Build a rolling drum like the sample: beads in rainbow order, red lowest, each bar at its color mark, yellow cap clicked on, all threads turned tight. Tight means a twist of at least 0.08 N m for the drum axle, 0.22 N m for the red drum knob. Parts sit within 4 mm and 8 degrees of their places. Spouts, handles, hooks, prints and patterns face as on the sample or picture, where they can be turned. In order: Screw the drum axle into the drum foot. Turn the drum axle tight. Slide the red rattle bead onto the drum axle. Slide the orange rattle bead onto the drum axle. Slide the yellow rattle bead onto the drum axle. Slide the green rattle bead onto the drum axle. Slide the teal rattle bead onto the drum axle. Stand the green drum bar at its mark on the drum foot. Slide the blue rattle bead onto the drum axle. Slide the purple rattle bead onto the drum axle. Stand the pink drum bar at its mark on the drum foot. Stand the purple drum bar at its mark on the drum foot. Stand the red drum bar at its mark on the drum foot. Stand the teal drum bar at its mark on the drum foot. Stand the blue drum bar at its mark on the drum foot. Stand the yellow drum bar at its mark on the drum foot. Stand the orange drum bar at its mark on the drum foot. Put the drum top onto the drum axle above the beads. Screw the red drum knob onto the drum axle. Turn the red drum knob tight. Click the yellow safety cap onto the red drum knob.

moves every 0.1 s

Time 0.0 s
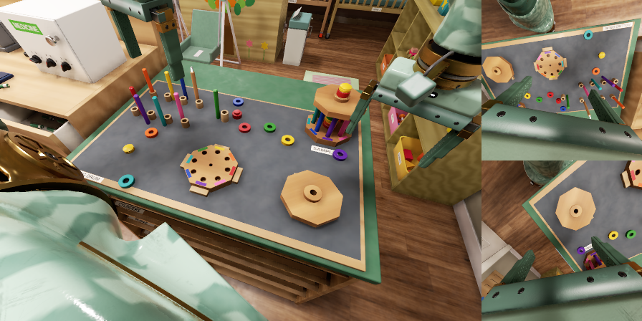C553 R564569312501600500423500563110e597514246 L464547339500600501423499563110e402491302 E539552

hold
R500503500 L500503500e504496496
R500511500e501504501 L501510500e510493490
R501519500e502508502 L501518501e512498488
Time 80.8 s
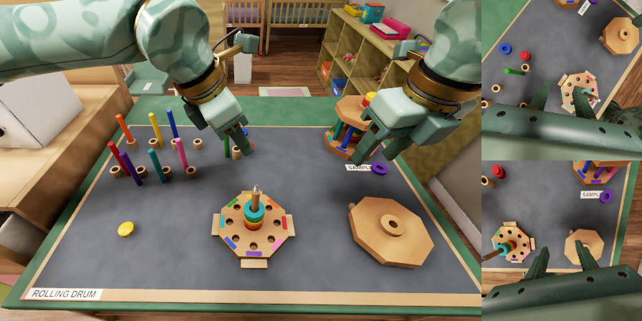C547 R558566313497599514598500521051e623517270 L501568328535592517541501409044e413522296 E500546

L485511549495486510500
L485511548495486510500
L485511546496487509500
L486512542496488508500
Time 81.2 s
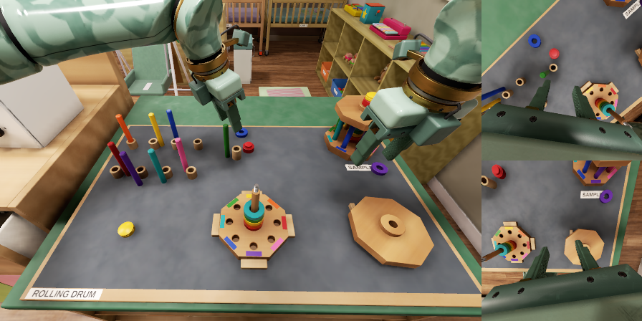C548 R558566313497599514598500521051e623517270 L494572348519597515559501419044e424521300 E500546

L490514530497490506500
L495516515498494504500
L497512505
hold
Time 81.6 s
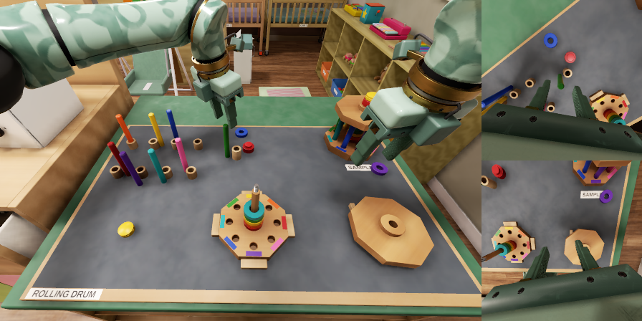C548 R558566313497599514598500521051e623517270 L491577357511599512566502425044e431523301 E500546

hold
L500500500
L500500500500500500486
L500504499
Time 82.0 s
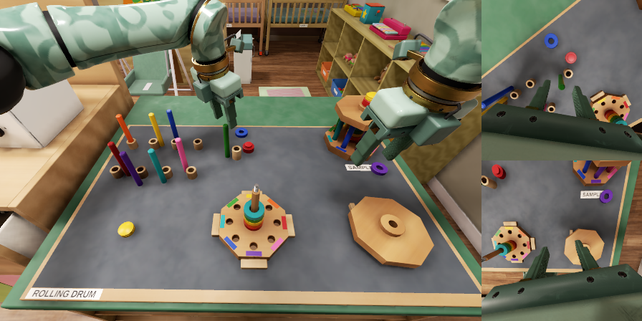C548 R558566313497599514598500521051e623517270 L491578357511599513566502425038e431523302 E500546

L500510499
L500515499
L500517499
L500514500
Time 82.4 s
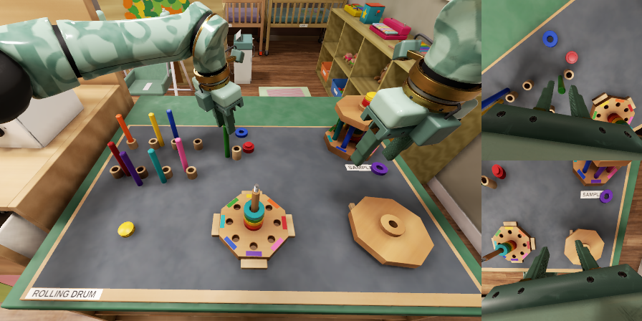C548 R558566313497599514598500521051e623517270 L491583357511599512566502425030e431527302 E500546

L500510500
L500505499
hold
hold
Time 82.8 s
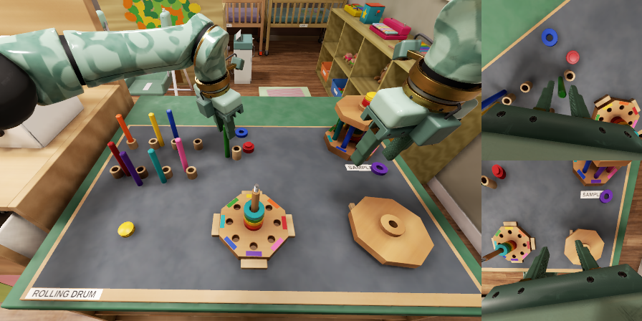C548 R558566313497599514598500521051e623517270 L491587357511599512566502425030e431528302 E500546

hold
hold
L500500500500500500470
hold
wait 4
